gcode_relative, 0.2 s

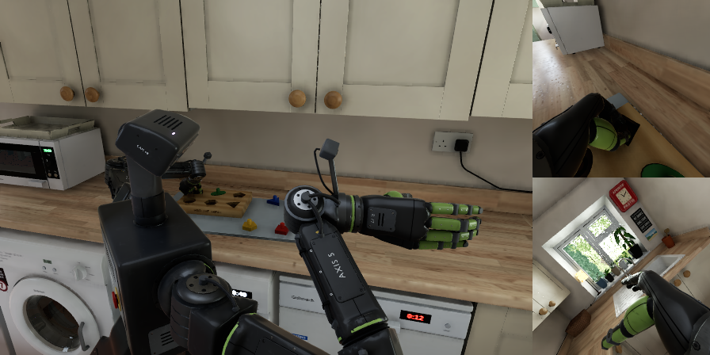R 402 -375 421, 99 1 -14, 3 -99 14, 96, tips 15 -12 123, 21 106 124, 4 106 125, -13 107 122, -28 104 102. L 374 727 52, 46 28 -85, 51 -86 -1, 3, tips 16 -35 125, 15 -61 125, 7 -44 68, -10 -42 61, -21 -40 54. Base. Camera -110 -678 665, 48 80 -35, 86 -52 0

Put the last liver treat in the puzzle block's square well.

T2 G91 G1 X1.3 Y-1.2 Z1.5 A0.0 B0.0 C0.0 S0.0
